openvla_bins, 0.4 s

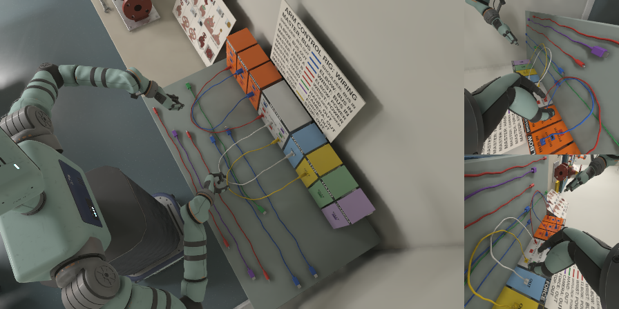R -25 99 1107, 72 0 69, -29 -91 30, 16, tips 13 20 105, 13 59 105, 6 37 62. L -210 -209 1210, 53 -17 83, -60 -77 22, 16, tips 13 -20 104, 13 -59 106, 5 -36 62. Base. Camera 2058, 1 -32 -95

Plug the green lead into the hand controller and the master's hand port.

158 146 134 128 142 169 53 128 127 128 128 128 128 128 128 128 131 101 149 131 100 81 54 128 128 128 128 127 128 128 128 128 128 128 128
